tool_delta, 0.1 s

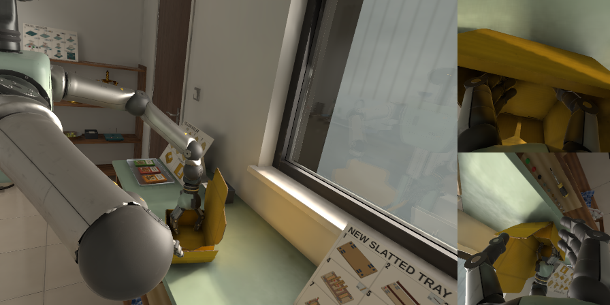R -106 547 666, 43 80 43, -91 38 20, 85, tips 0 -52 145, 23 52 147, 0 51 146, -23 51 146. L -69 646 957, 2 98 -20, 92 6 39, 60, tips 0 39 145, 23 -38 146, 0 -38 146, -23 -38 146. Base. Camera 669, 5 31 95, 99 -15 0

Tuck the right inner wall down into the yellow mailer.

R517507516498496493501t500500500i500501500m500500500r500500500 L504501517501499500510t500509501i500511500m500500500r500500500 B500500500
